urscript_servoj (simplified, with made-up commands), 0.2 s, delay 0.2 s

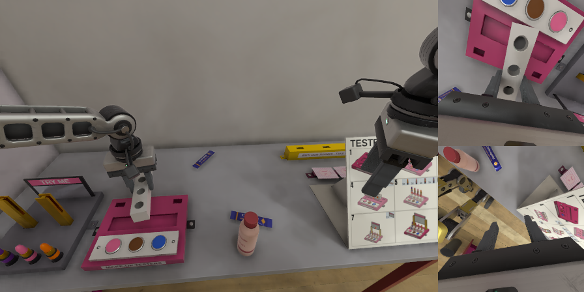R joints 89 77 -66 126 -76 108 -1, 320 -310 252, 0 0 -100, 79 -62 0, 56. L joints 100 33 -115 89 -81 71 59, 490 167 92, 0 0 -100, -13 99 0, 38. Torso joints 405. Base. Camera 126 -10 493, 79 -9 -60, -12 -99 0
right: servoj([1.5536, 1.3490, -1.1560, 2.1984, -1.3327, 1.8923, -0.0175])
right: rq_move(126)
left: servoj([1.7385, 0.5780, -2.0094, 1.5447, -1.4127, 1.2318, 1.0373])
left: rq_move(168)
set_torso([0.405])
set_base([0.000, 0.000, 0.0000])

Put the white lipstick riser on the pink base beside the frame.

right: servoj([1.5544, 1.3483, -1.1555, 2.1980, -1.3320, 1.8934, -0.0172])
left: servoj([1.7855, 0.5938, -2.0561, 1.6184, -1.4003, 1.2045, 1.3828])
left: rq_move(182)
